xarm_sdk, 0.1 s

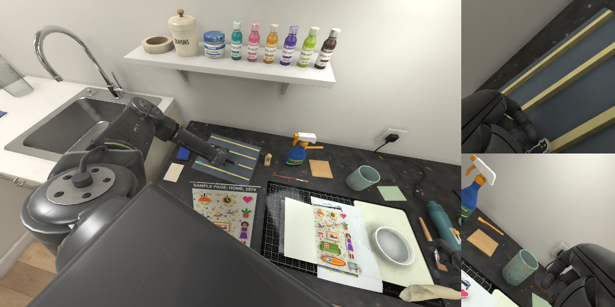R 378 -379 234, 28 9 -96, 91 28 30, 22, tips 14 15 90, 14 63 92, 6 37 62, -8 34 55, -18 33 50. L 480 293 9, 1 0 -100, -93 -38 -1, 12, tips 14 -22 90, 15 -56 91, 5 -36 62, -8 -33 55, -18 -33 50. Base. Head 31 54. Camera 114 37 698, 50 30 -81, 52 -85 0
right.set_servo_cartesian([378.1, -378.9, 234.2, 162.8, -0.1, 107.0])
right.set_gripper_position(233)
right.move_thumb(13.7, 15.4, 90.3)
right.move_index(13.6, 63.5, 91.6)
right.move_middle(5.6, 36.6, 61.9)
right.move_ring(-8.3, 33.8, 55.3)
right.move_little(-17.9, 32.6, 49.8)
left.set_servo_cartesian([480.2, 292.6, 9.1, -179.7, -0.1, -68.0])
left.set_gripper_position(124)
left.move_thumb(14.5, -22.1, 90.4)
left.move_index(14.5, -56.4, 91.5)
left.move_middle(5.3, -36.4, 62.2)
left.move_ring(-8.3, -33.4, 55.2)
left.move_little(-18.2, -32.9, 50.2)
base.move(0.0, 0.0, 0.0)
head.move(31.5, 54.4)

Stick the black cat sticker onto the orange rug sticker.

right.set_servo_cartesian([378.0, -378.6, 234.4, 162.8, -0.1, 107.0])
right.set_gripper_position(238)
right.move_thumb(13.7, 15.2, 90.3)
right.move_index(13.7, 63.1, 91.8)
right.move_middle(5.6, 36.6, 62.0)
right.move_ring(-8.3, 33.9, 55.2)
right.move_little(-17.8, 32.6, 49.8)
left.set_servo_cartesian([480.3, 292.8, 9.1, -179.6, -0.1, -68.0])
left.set_gripper_position(58)
left.move_thumb(14.5, -27.1, 90.4)
left.move_index(14.6, -51.4, 91.5)
left.move_middle(5.2, -36.2, 61.9)
left.move_ring(-8.3, -33.4, 54.4)
left.move_little(-18.0, -32.9, 50.3)
head.move(31.4, 54.4)
